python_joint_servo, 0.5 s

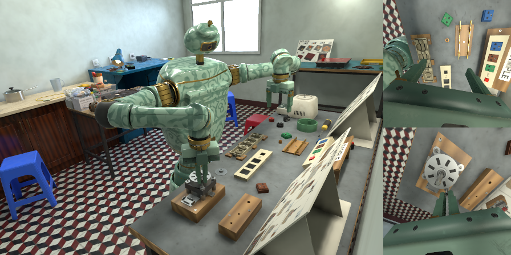R joints 121 70 -108 109 -119 107 -139, 474 -374 126, 0 -2 -100, 60 80 -1, 8. L joints 108 44 -76 120 150 -131 28, 430 172 205, 0 1 -100, 99 -13 0, 96. Torso joints 232. Base. Camera 954 -807 581, -70 60 -39, 67 73 -8
right.servo_j([2.117, 1.219, -1.882, 1.904, -2.078, 1.865, -2.422])
right.gripper.move(0.008)
left.servo_j([1.887, 0.764, -1.319, 2.088, 2.620, -2.288, 0.491])
left.gripper.move(0.096)
torso.move(0.232)
base.move(0.000, 0.000, 0.000)

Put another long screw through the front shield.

right.servo_j([2.084, 1.221, -1.884, 1.906, -2.082, 1.825, -2.403])
right.gripper.move(0.000)
